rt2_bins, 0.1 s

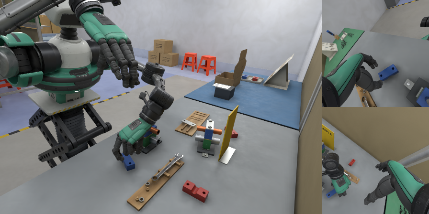R 556 -175 360, 0 0 -100, 100 0 0, 96, tips 15 -12 123, 21 106 124, 4 106 125, -13 107 122, -28 104 102. L 520 -96 63, 0 0 -100, 41 91 0, 46, tips 15 -16 124, 24 -77 125, 7 -77 125, -10 -40 66, -21 -39 60. Base. Camera 889 -473 483, -51 76 -42, 81 58 6

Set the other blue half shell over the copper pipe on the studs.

0 128 128 128 128 128 128 0 128 128 128 128 128 128 128 128 128 128 128 128 128 128 128 128 128 125 128 128 128 134 128 128 128 128 128 128 128 128 128 128 128 128 128 128 128 128 128 128
